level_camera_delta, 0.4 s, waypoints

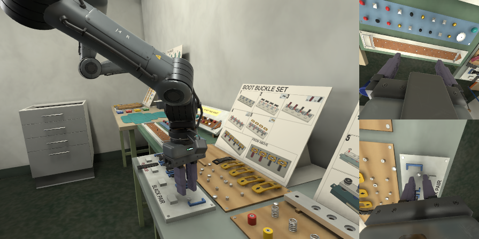R -2 284 538, 0 100 0, -83 0 -55, 22. L -103 128 1283, 0 100 0, 33 0 -94, 94. Base. Camera 1130, -1 20 98, 100 7 0

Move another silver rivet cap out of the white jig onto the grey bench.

R500520501 L500500500 B500500500
